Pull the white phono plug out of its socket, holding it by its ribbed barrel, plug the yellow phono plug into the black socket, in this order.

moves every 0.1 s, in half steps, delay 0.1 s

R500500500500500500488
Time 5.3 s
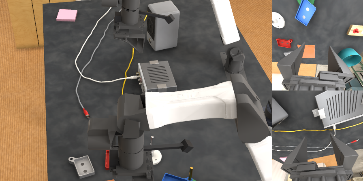C541 R504725565500600498502498400075 L507727419500600502503502400075

R500504491501500498500
R498510477503500493489
R493518459504498491500
R484528437507496490488
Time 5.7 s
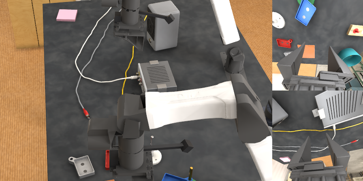C541 R504725565501600498502498400052 L507727419500600502503502400075

R477538418504494487500
R477544405500494487488
R484548413499494484500
R495554427498494481500
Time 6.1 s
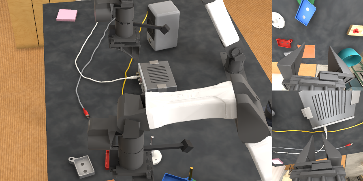C541 R500730553505600499507499400028 L507727419500600502503502400075

R495560445497490483500
R490564464496486489500
R486554478496484494500
R483538485
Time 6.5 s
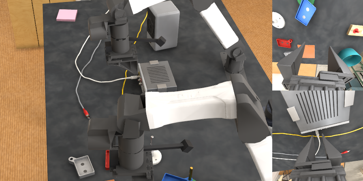C541 R500738546512599500512499401028 L507727419500600502503502400075

hold
R486518487495492502500
hold
hold
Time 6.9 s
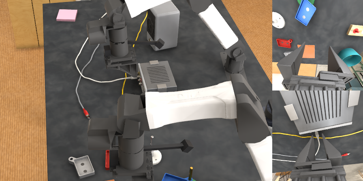C541 R499740546513599500515498401028 L507727419500600502503502400075

R487512494497494505500
R486504507503494512500
R484506515504496515500
R487510518
R491520520504498511500
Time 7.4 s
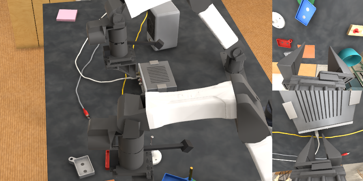C541 R499741546511599500516499401028 L507727419500600502503502400075

R490530515504498506500
R490532513503498504500
hold
hold
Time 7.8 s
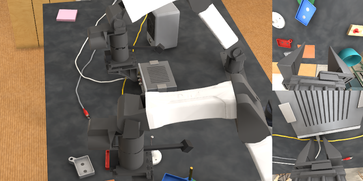C541 R499745547512599502516500401028 L507727419500600502503502400075

R492516512
R496516513504498502472
R496514513
hold
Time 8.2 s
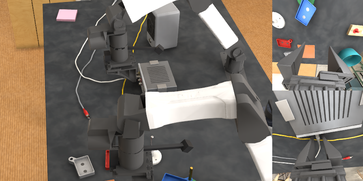C541 R498746547510599501516500401019 L507727419500600502503502400075

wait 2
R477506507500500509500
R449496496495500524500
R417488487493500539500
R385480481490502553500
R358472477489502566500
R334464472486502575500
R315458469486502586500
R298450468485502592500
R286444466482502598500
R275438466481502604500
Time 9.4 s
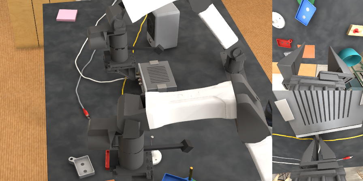C541 R497746547509600500516499401010 L507727419500600502503502400075

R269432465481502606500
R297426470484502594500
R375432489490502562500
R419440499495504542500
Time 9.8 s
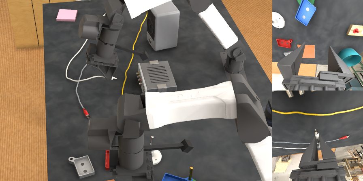C541 R474743542474596493516497401011 L507727419500600502503502400075

R440444505497504534500
R453446506
hold
hold
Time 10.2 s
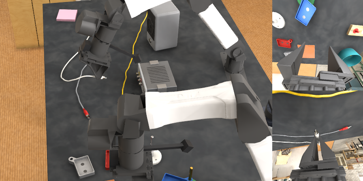C541 R468741541464593491516497401010 L507727419500600502503502400075

hold
R475452510
hold
hold
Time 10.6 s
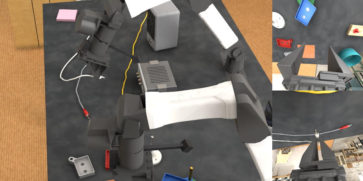C541 R467741540462592491516497401010 L507727419500600502503502400075

R491480509500500500500
R506508510501498483500
R518530513505498467500
R532562515505496452500
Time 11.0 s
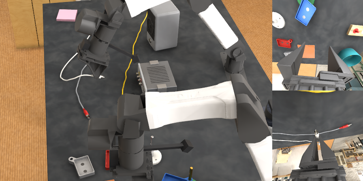C541 R466740540462592491517497401010 L507727419500600502503502400075

R550590520508496442500
R563592521508496442500
R558570519504496453500
R540542513
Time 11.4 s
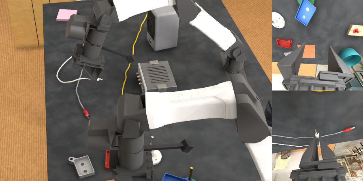C541 R467748541479598494517497401010 L507727419500600502503502400075

R525524508
hold
hold
hold
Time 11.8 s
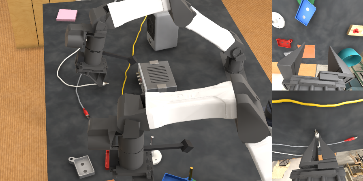C541 R470750542486599494517497402010 L507727419500600502503502400075

hold
hold
hold
hold
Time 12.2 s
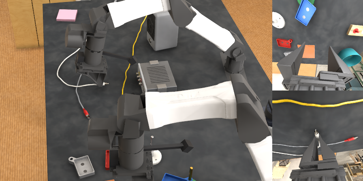C541 R470750542486599494517497402010 L507727419500600502503502400075

hold
R520530509500500487518
hold
hold
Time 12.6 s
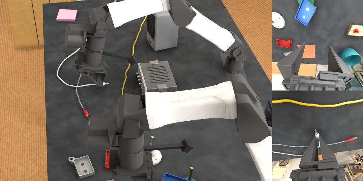C541 R470750542486599494517497402018 L507727419500600502503502400075

hold
R518518509501502489500
R509480509501514498500
R504438506504526506500
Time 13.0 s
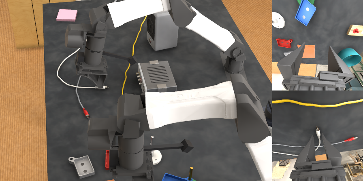C541 R470750542486599494517497402028 L507727419500600502503502400075

R509410491504538511500
R514392471504546515500
R513396455503552521500
R512414437500554524500
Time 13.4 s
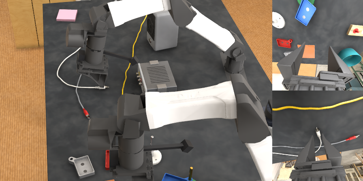C541 R471748542487599497506498400028 L507727419500600502503502400075

R526442422498556519500
R542476416497558512500
R548494414498562508500
R547492411498564510500
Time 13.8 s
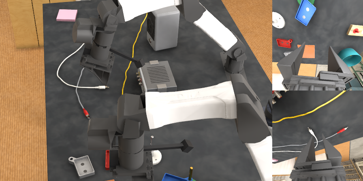C541 R475738532479598501485497401028 L507727419500600502503502400075

R541480409498564514500
R539468408496566518500
R548466412499566515500
R560468420501566512500
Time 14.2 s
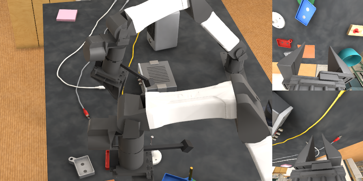C541 R485741519482598507461499408028 L507727419500600502503502400075

R566472423503568508500
R570478427502566505500
R562496430505566503500
R548508432507564503500
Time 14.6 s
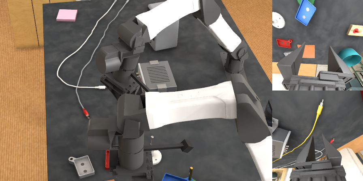C541 R493741506482598512439498421028 L507727419500600502503502400075

R535516446507562503500
R524528458507562503500
R518544480510562498500
R513550495512558497500
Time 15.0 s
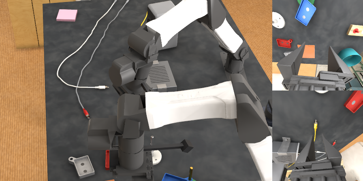C541 R500740495483597515422496438028 L507727419500600502503502400075

R508542502511544496500
hold
hold
hold
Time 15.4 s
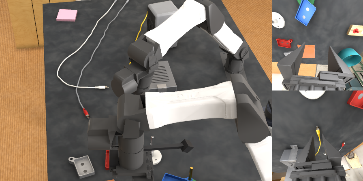C541 R501746495489597522410500456028 L507727419500600502503502400075

R496518505503518495500
R494526508499526488500
R491534509498530486500
R496540509499526484500
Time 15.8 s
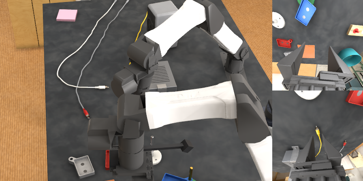C541 R501746495490597522408499462028 L507727419500600502503502400075

R497542512
R500538509503514488500
R503534504502510490500
R504534502502508490500
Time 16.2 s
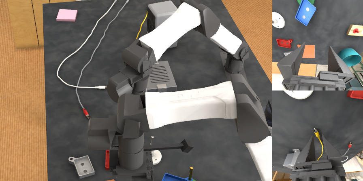C541 R500750496496597522405503470028 L507727419500600502503502400075

R504530502
hold
hold
R502520501501504494472
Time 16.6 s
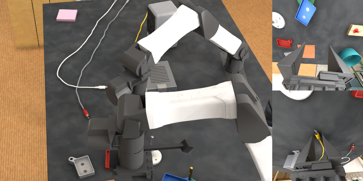C541 R500752496498597523404505471028 L507727419500600502503502400075

hold
hold
hold
R496500498501496498500
R493468497497482505500
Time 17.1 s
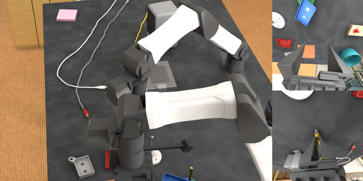C541 R500752496499597523404506471010 L507727419500600502503502400075

R487442500497468512500
R480428508495452515500
R473418520494444517500
R465412527493438519500
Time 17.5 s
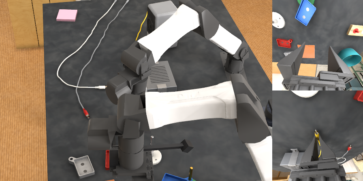C541 R500750496496597523408505460010 L507727419500600502503502400075

R461424539491436518500
R462448553492436512500
R466474561493436505500
R464486567496436505500
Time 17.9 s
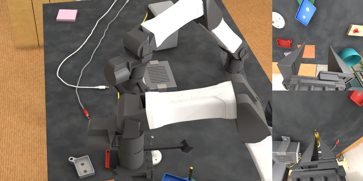C541 R497741501486598516422499438010 L507727419500600502503502400075

R461488568495434506500
R459482567494434508500
R455476567493432510500
R453474566492432512500
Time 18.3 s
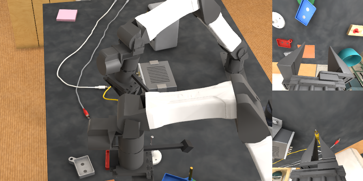C541 R493744512485598513440502420010 L507727419500600502503502400075

R452476568492432512500
R455478572493434510500
R458480569493434510500
R460480565495434511500
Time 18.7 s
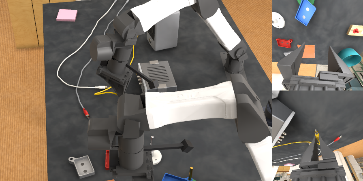C541 R487744523481598508464500407010 L507727419500600502503502400075

R471478557495434511500
R482478547495434511500
R497478534495434511500
R508478524495436511500
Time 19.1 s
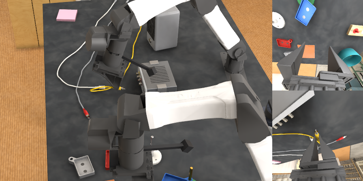C541 R484744532480598502489500401010 L507727419500600502503502400075

R515478514495444511500
R516478508493460510500
R514480507495474506500
R516480508498488504500
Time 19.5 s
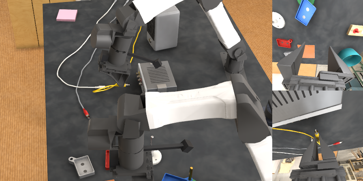C541 R488744535480598497513499401010 L507727419500600502503502400075

R520482505499494502500
R522484500499494502500
R523484493499494502500
R520482492
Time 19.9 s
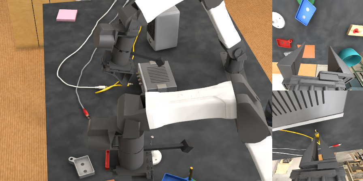C541 R491745536482598497516500401010 L507727419500600502503502400075

R515482492498494504500
hold
hold
hold
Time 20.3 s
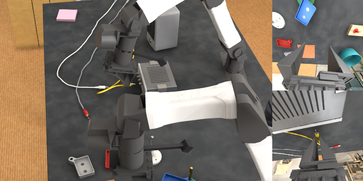C541 R493745535482598497516500401010 L507727419500600502503502400075

hold
R506484501500492504500
R508486506501488503500
R512488508
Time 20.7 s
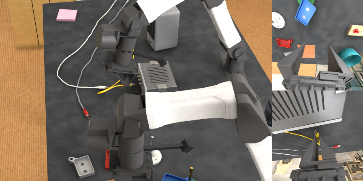C541 R493745536483598497517500401010 L507727419500600502503502400075

R514488509501488503500
R514488507501492503500
R513486504499494502500
R510484502
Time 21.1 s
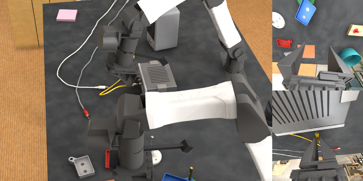C541 R495746537485599498520501402010 L507727419500600502503502400075

R512484503
R512484503498496504500
R514482502499496502500
R518484504500496500500
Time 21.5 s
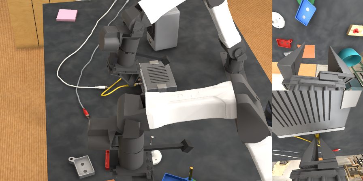C541 R497746537486599498521501402010 L507727419500600502503502400075

R526484506500496496500
R528486507
hold
hold
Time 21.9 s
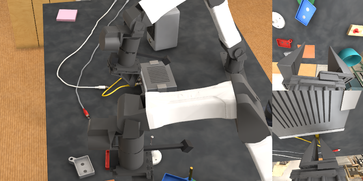C541 R497746537486599498521501402010 L507727419500600502503502400075

R523492507501506494500
R529500509502512490500
R558506517507514477500
R595510523509512462500
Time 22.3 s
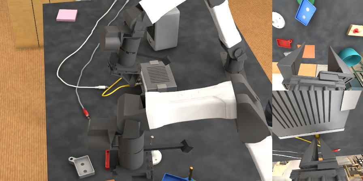C541 R497746538486599498520501402010 L507727419500600502503502400075

R634510531512508446500
R669506536516506430500
R702502545521504415500
R736494553524504398500
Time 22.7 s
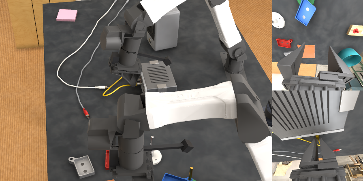C541 R499746538487599500517502402010 L507727419500600502503502400075

R769484559529504383500
R801474566532504367500
R820462568536504355500
R834454571537502347500
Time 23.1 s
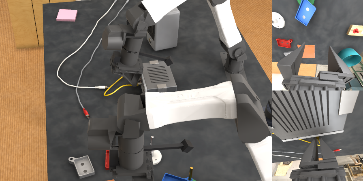C541 R501747539488599500516502401010 L507727419500600502503502400075

R832452570538502345500
R828454570537502349500
R802466564533502361500
R770478556530502377500
